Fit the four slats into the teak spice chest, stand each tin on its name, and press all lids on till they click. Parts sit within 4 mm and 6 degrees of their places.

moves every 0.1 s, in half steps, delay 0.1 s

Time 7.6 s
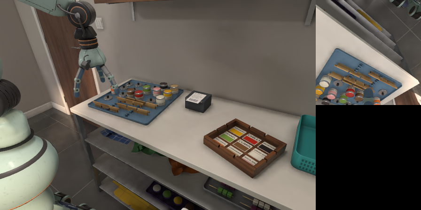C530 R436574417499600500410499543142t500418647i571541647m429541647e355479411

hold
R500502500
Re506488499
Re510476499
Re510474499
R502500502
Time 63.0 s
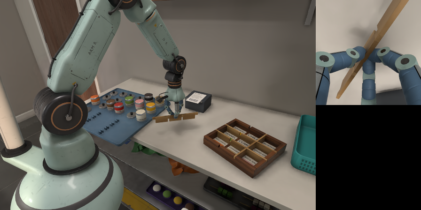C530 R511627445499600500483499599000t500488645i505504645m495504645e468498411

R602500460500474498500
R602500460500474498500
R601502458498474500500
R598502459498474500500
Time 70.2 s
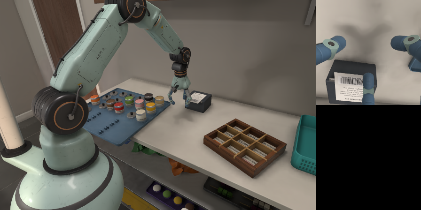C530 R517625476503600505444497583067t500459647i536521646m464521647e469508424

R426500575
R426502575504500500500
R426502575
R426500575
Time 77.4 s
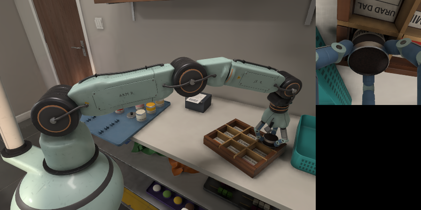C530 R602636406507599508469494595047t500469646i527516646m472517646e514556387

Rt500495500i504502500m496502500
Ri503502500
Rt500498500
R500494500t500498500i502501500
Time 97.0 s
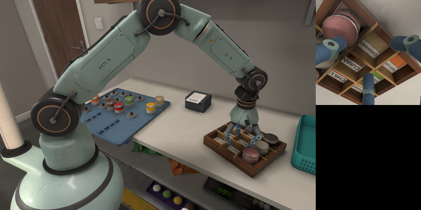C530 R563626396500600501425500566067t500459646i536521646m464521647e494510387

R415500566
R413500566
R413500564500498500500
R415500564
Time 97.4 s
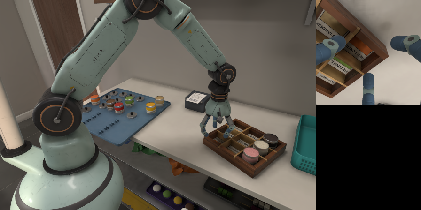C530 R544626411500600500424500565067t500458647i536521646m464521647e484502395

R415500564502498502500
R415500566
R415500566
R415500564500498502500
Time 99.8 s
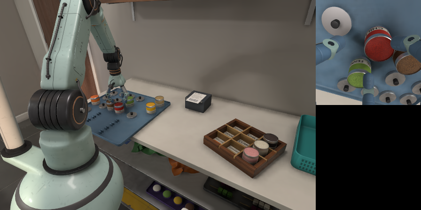C530 R433627494500600499421501561067t500458647i536521646m464521647e430501434

R493502505
hold
hold
R502526500t500501500m501499500
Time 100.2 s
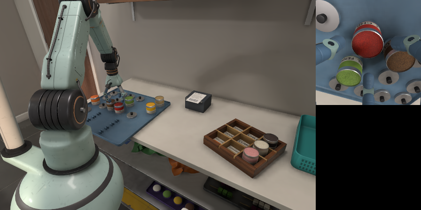C530 R430628497500600500421500561067t500458647i536521646m464521647e429503436

R502550500502500498500t500507498i493496499m508495498
R500552500t500505500i496498501m504497500
R500538500t500505500m504497500
R500520498t500504501i497498501m503498501
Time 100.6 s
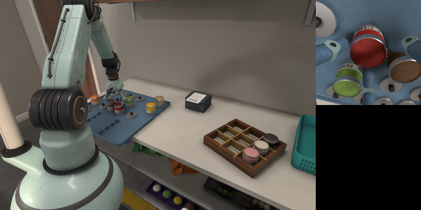C530 R430636497500600500421500561058t500463646i532518646m469518646e429507440

Rt500505500i496498500m504498500
R500500500t500505500i495497500m505498500
Rt500501500i495497500m501500500
R500496500t500503499i497498499m503498499
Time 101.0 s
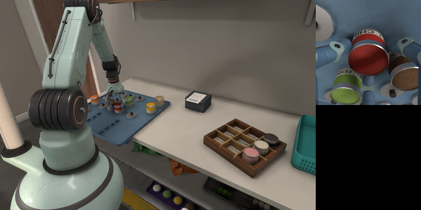C530 R430639497500600501421500561051t500467647i529517647m471517647e429508441

R502476498t500515495i483490493m518489493
R509456495t500526489i470483484m531482483
R534444483500498500500t500531485i464480477m537478476
R561444472t500530486m536479477
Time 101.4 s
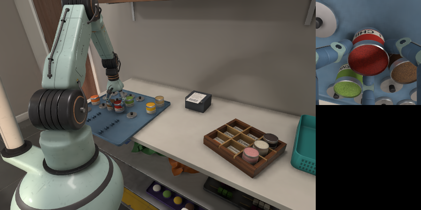C530 R431634496501600501421500561047t500469646i527516646m472516646e429505438

R582458464500496500500i465480478
R593474457498496500500
R597486455498494500500
R597492455500494500500
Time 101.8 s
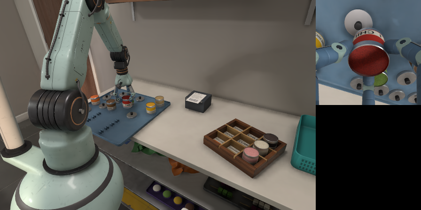C530 R447625489500600501419500559046t500470646i527515646m473516646e437498430

R595496455500494500500
R597496455498494498500
R597500455498494498500
R597500455498494498500
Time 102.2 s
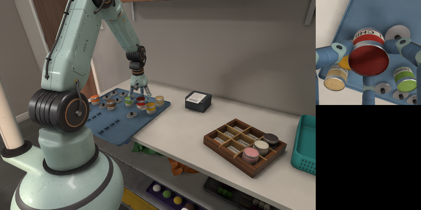C530 R469623479500600501417499555046t500470646i527515646m473516646e446496424

R597500453500494498500
R597500453500494500500
R597500455498494500500
R597498457498494498500
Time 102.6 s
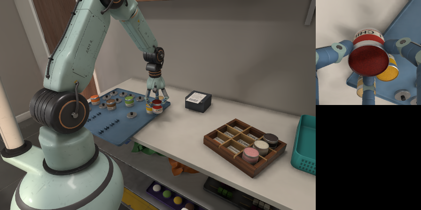C530 R490623469499600501414499551046t500470646i527515646m473516646e456497420

R599500456500494498500
R597500453500494498500
R597498453498494498500i464481479m536478478
R597500455498494498500
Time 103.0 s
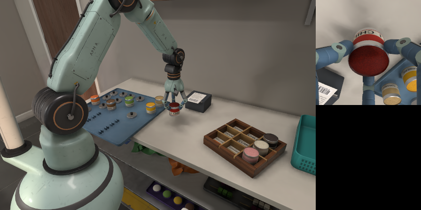C530 R511623459500600501412499547046t500470646i527515646m473516646e466500416

R597500457500494498500
R597500455500494500500
R597498453500494500500
R597500455500494498500
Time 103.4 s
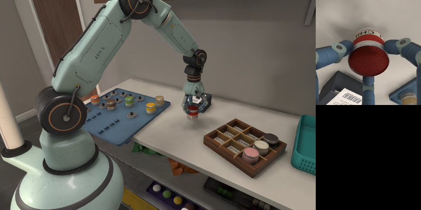C530 R533623449499600500410499543046t500470646i527516646m472516646e477505412

R597500455498494498500
R597500455498494498500
R597500455500494498500
R597500455500494498500
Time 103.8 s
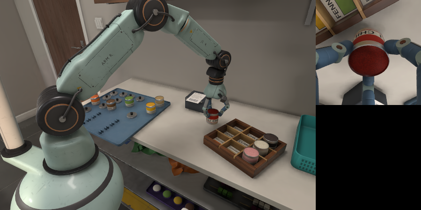C530 R554623439499600500408500538046t500470646i527516646m472516646e488514407

R597502455500494498500
R595502455500494500500
R593504457
R588506461500498498500
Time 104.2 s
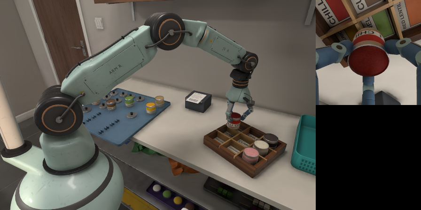C530 R576624429499600500406499534046t500470646i527516646m472516646e500527402

R569510469
R546512478
R525508490
R508502499
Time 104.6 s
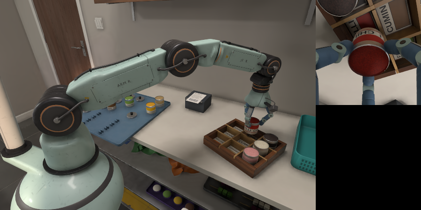C530 R591626422499600500406499533046t500470646i527516646m472516646e509546398

hold
hold
R502512498
R506526497502500500500
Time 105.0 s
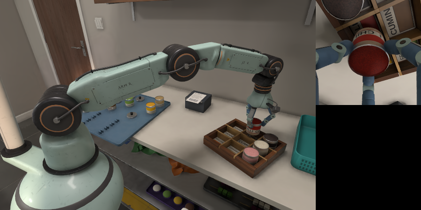C530 R592626422500600500406500533046t500470646i527516646m472516646e510548398

R506536497
R502536500502500500500
R500530500
R500522500t500522491i472485486m529483485
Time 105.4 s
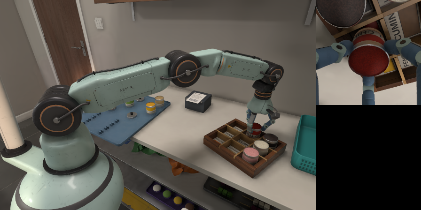C530 R593633421499600501406499533046t500470646i527516646m472516646e511553397

R500514500t500508498i490495497m511494497
Rt500499500i501500500m499500500
Rt500497500i502501500m497501500
R500502500t500495500i504502500m496502500
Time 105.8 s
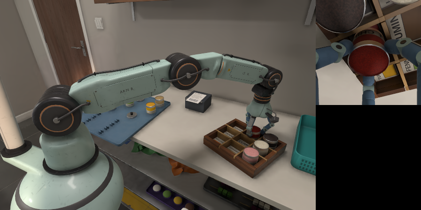C530 R593637421499600502406499533049t500469646i528516646m471517647e511555397

Rt500494500i505503500m496502500
Rm497502500
R500494500
R498466502
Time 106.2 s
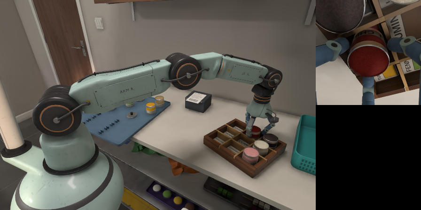C530 R593637421499600502406499533059t500462646i533519646m467519647e511555397

R489440505t500496500i503502500m497502500
R460446520
R428468537
R409484545
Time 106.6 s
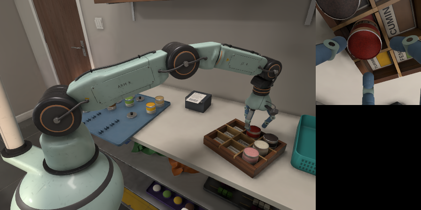C530 R589628423500600502406499533065t500459646i535520646m465520646e508543398

R403494547
R401500546
R401502548
R401502548
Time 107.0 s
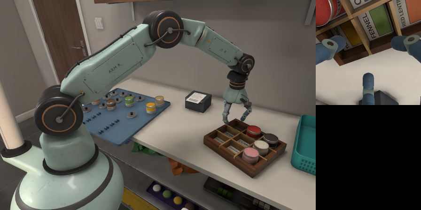C530 R568626433500600502406500533068t500458646i536521646m464521646e496522404

R401500548
R403500547
R403500547
R403500549
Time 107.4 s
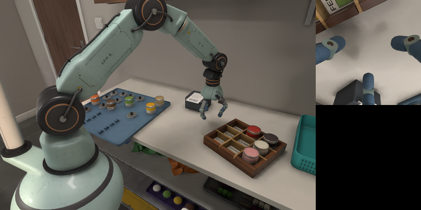C530 R544626445500600501406500533068t500458646i536521646m464521646e482509411

R403500549
R403500547
R403500547
R401500548
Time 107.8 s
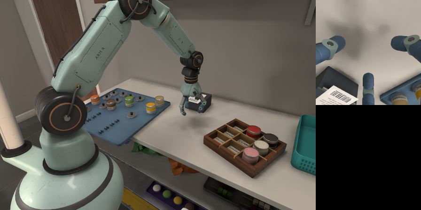C530 R525626454500600501406500533068t500458646i536521646m464521646e474504415

R403500549
R403500549
R403500549
R403500549
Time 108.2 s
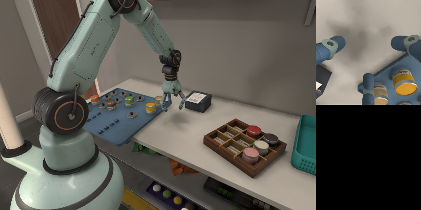C530 R503626465500600501406500533068t500458646i536521646m464521646e463500419

R403500549
R401500548
R403500549500500502500
R403500547
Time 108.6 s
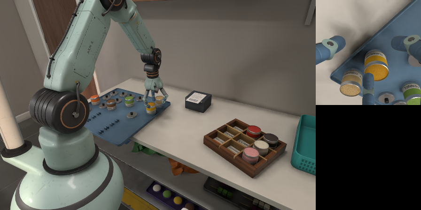C530 R482626476500600501406500533068t500458646i536521646m464521646e453498424

R403500547
R403500549
R403500549
R401500548
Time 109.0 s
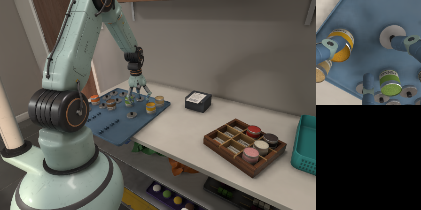C530 R460626486500600500406500533068t500458646i536521646m464521646e443499429

R403502547
R403502547
R403502549
R403504549500500502500
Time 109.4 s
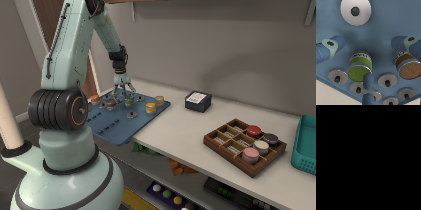C530 R436626498500600500406500533068t500458646i536521646m464521646e430503436

R409506545
R426510537
R445510527
R473506513
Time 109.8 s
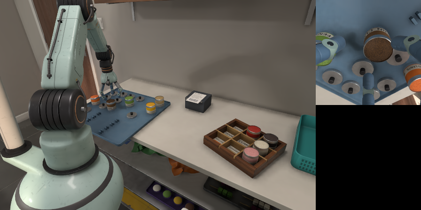C530 R419627506500600500406500533068t500458646i536521646m464521646e424507440

hold
R500500500500500500500
hold
hold
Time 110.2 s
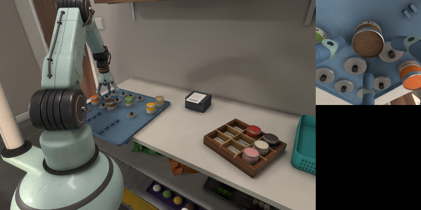C530 R416628508500600500406500533068t500458646i536521646m464521646e422509442

R500526500
R500550500t500506499i492495498m509495498
R502552500t500504500i496498500m504498500
R502538500t500504500i496498500m504498500
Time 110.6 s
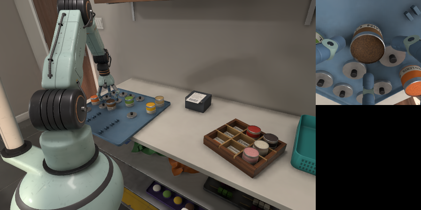C530 R416634508500600500406500533065t500459646i535520646m465520646e422512444

R500522500t500503501i497498501m503498501
Rt500504501
Rt500504500i497498500m504498500
Rt500505500i496498500m504498500
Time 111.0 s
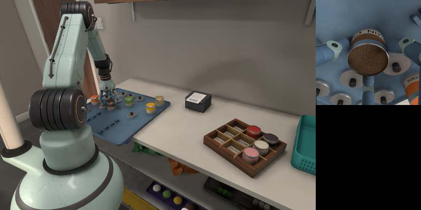C530 R416639508500600500406500533054t500464647i530517646m470517647e422515446

R500496498t500501500i496498500m501500500
R502478498t500511497i487492496m513492495
R509456495t500522491i474484487m527484486
R534446479t500531486i465479478m537479477
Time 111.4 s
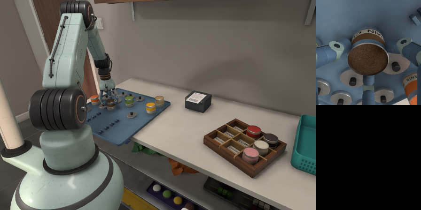C530 R416637508500600500406500533050t500466647i528516647m472517647e422513445

R562450462
R581462452500502500500t500529487m535479479
R588474448
R589484449i465481479
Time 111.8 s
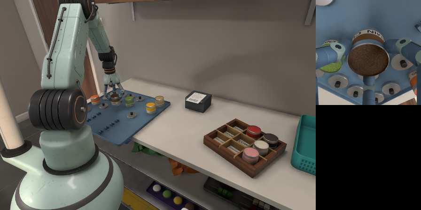C530 R428627501500600500406500534047t500468646i527515646m474516646e428504437

R592488447
R592492447
R592494447
R592496447
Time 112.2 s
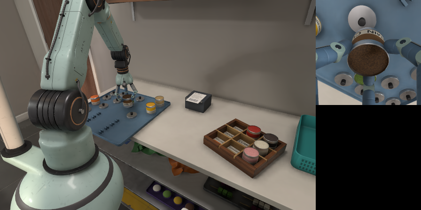C530 R448624489500600501406499534047t500468646i527515646m473516646e437498430

R590498445
R590498447
R592500447
R592500447
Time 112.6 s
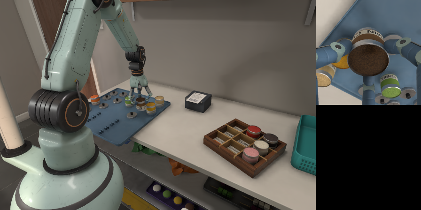C530 R468623477499600501406499534047t500468646i527515646m473516646e446495423

R590500447498502498500
R590500447
R590500447i464482478m534478479
R592500447
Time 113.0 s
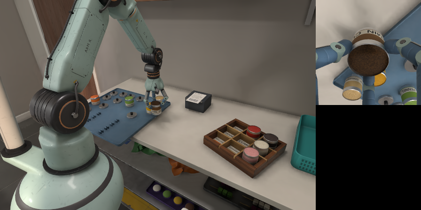C530 R488624465500600500406499535047t500468646i527515646m473516646e455495418

R592500447
R592500445
R590498445
R590498447500502498500
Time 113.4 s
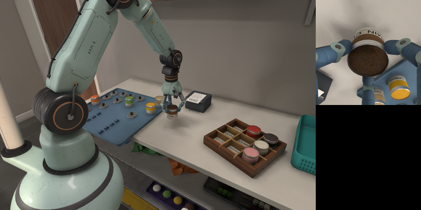C530 R508624453499600500406499535047t500468646i526516646m473516646e464497413

R592500447
R592500447
R592500447
R592500447
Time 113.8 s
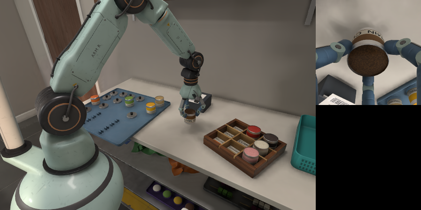C530 R528624442500600501407499535047t500468646i526516646m473516646e474501408

R590500447
R590500447
R590500447
R590502447
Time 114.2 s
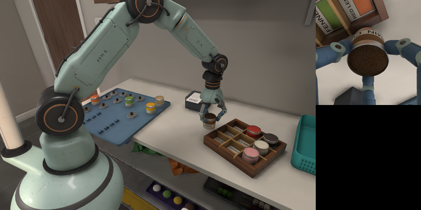C530 R548624430499600501407499535047t500468646i526516646m473516646e485507403

R592502445
R590504447498502498500
R581506452
R562510464
